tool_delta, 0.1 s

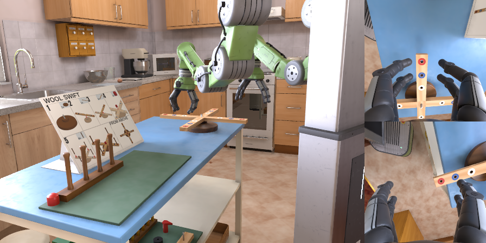R 326 231 1436, -3 100 -1, -76 -2 65, 126, tips 18 -74 147, 18 74 147, -18 74 147, -18 -74 147. L -3 259 1371, -9 100 2, -91 -9 40, 53, tips 19 34 146, 18 -35 147, -18 -35 147, -18 35 146. Base. Camera 1209, -1 22 97, 100 3 0

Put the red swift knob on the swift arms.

R501499499500500500500 L541506487494495499475t500485497i500522495m500522495r500478495 B500500500
